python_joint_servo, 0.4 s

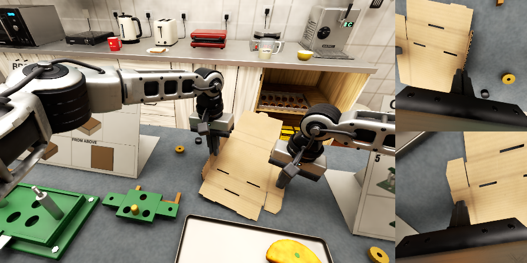R joints 87 46 -100 101 -93 73 -104, 454 -185 15, 4 9 -100, 36 93 9, 0. L joints 93 8 -103 61 -74 76 -150, 523 0 52, -5 -14 -99, 35 92 -15, 2. Torso joints 400. Base. Camera 125 9 426, 79 8 -61, 10 -99 0
right.servo_j([1.525, 0.807, -1.746, 1.759, -1.621, 1.281, -1.812])
right.gripper.move(0.000)
left.servo_j([1.618, 0.131, -1.795, 1.068, -1.293, 1.330, -2.614])
left.gripper.move(0.002)
torso.move(0.400)
base.move(0.000, 0.000, 0.000)

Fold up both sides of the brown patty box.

right.servo_j([1.509, 0.802, -1.750, 1.749, -1.626, 1.257, -1.819])
left.servo_j([1.732, 0.068, -1.713, 1.039, -1.221, 1.452, -2.563])
left.gripper.move(0.000)
